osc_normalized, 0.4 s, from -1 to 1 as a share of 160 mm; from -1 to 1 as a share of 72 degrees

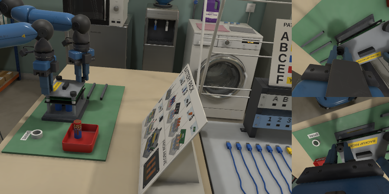R 473 -64 932, 0 0 -100, 7 100 0, 23. L 571 75 932, 0 0 -100, -66 -76 0, 24. Base. Camera 863 -1061 1414, -2 90 -43, 100 5 7

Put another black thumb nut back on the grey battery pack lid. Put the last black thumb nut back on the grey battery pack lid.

[0.000, 0.000, 0.000, 0.000, 0.000, -0.654, 0.99, 0.000, 0.000, -0.002, 0.000, 0.000, -0.652, 0.99, 0.000, 0.000, 0.000]
